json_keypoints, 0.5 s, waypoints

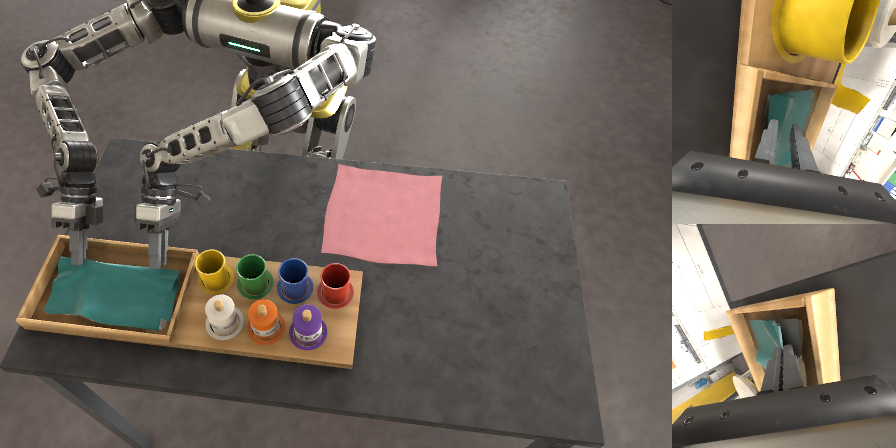R 605 -169 40, 68 17 -71, -69 -17 -70, 2. L 557 -6 52, 69 17 -71, 69 17 71, 18. Base. Camera 952 533 1003, -53 -20 -82, -36 93 0
{"right": {"points": [523.0, -189.1, 125.2, 612.6, -166.9, 47.7, 597.5, -170.6, 32.3]}, "left": {"points": [474.5, -26.3, 137.2, 569.8, -2.9, 65.6, 543.7, -9.4, 38.7]}, "base": [0.0, 0.0, 0.000]}

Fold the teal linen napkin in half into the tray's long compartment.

{"right": {"points": [523.1, -189.1, 125.1, 612.9, -166.8, 47.9, 597.4, -170.7, 32.0]}, "left": {"points": [491.1, -20.5, 154.2, 578.5, 0.4, 73.4, 557.3, -5.0, 54.3]}, "base": [0.1, 0.0, 0.000]}
